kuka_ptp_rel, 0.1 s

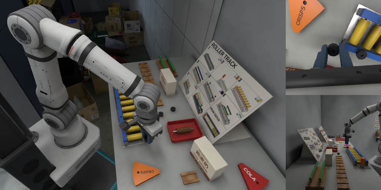R joints 74 5 119 0 55 -57, 170 -385 87, 1 -1 -100, 30 95 -1, 23. Torso joints 360. Base. Camera -152 -588 683, 60 41 -69, 56 -83 -1

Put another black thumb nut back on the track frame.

PTP_REL {A1 -0.18, A2 -1.95, A3 1.46, A4 0.25, A5 0.35, A6 -10.37}
GRIP(13.6)
